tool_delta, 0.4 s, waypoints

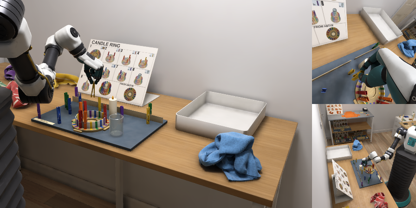R -253 419 1348, -8 99 14, 100 7 7, 0, tips 15 39 123, 17 56 125, 7 44 65, -9 41 57, -21 41 52. Base. Camera 586, 1 36 93, 100 -3 0

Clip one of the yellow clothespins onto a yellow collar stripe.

R456525468497498458500t501513495i502486495m500501498r499501499l500500499 B500500500
